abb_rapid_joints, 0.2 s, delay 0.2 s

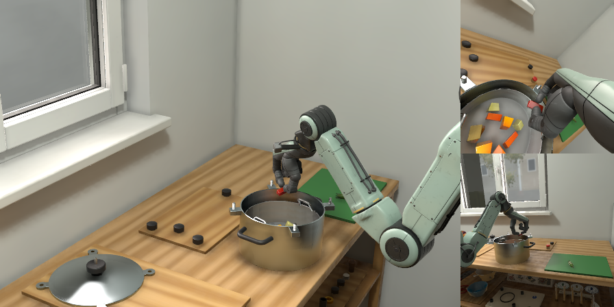R joints -7 14 123 -19 -104 21, 593 17 930, 0 -1 -100, 91 -41 0, 4, tips 23 38 129, 25 68 130, 8 54 76, -13 52 68. Torso joints 604. Base. Camera -448 1210 1662, 67 -64 -37, -68 -73 2
MoveAbsJ [-7.5,14.2,123.3,-19.3,-103.8,21.0], vmax, fine, tool0;
g_MoveTo 3.9;
Set_thumb [22.7,38.1,129.0];
Set_index [24.6,67.8,130.4];
Set_middle [8.0,54.4,76.0];
Set_ring [-13.4,52.1,67.7];
Set_torso [603.9];
Set_base [0.0,0.0,0.0];

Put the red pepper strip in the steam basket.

MoveAbsJ [-15.7,9.9,118.0,-21.7,-96.5,29.3], vmax, fine, tool0;
g_MoveTo 0.0;
Set_thumb [23.6,45.1,125.9];
Set_index [25.6,61.9,127.5];
Set_middle [8.0,53.6,76.5];
Set_ring [-13.4,52.2,67.7];
Set_base [0.1,0.0,0.0];
